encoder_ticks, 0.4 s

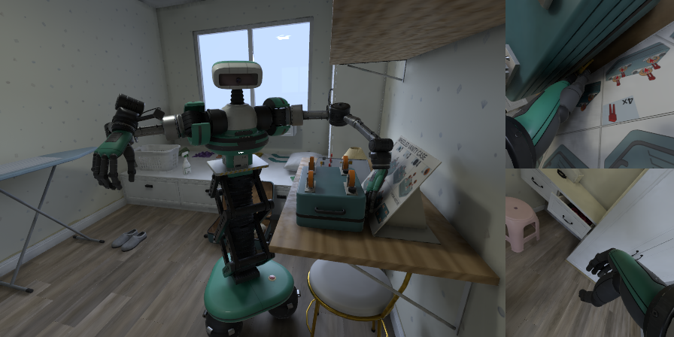R joints 133 98 -107 115 -114 87 -131, 423 -490 1116, 1 1 -100, 82 -57 0, 42, tips 15 18 125, 21 75 125, 4 76 125, -12 76 122, -28 78 109. L joints 100 56 -111 77 99 -59 -104, 588 372 915, 52 40 -75, 29 75 60, 30, tips 55 -104 74, 27 -143 97, 4 -154 102, -18 -145 97, -40 -123 85. Torso joints 288. Base. Camera 1138 -412 1336, -88 38 -30, 41 91 -4
3559,3166,828,3360,746,3033,559,42,15,18,125,21,75,125,4,76,125,-12,76,122,-28,78,109,3181,2682,788,2928,3177,1382,863,30,55,-104,74,27,-143,97,4,-154,102,-18,-145,97,-40,-123,85,288,0,0,2048

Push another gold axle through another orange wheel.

3559,3167,828,3361,746,3033,559,42,15,19,124,21,75,125,4,76,125,-12,76,122,-28,78,109,3192,2705,777,2953,3175,1384,864,30,56,-104,75,27,-143,97,4,-154,102,-18,-145,97,-40,-122,85,288,0,0,2048
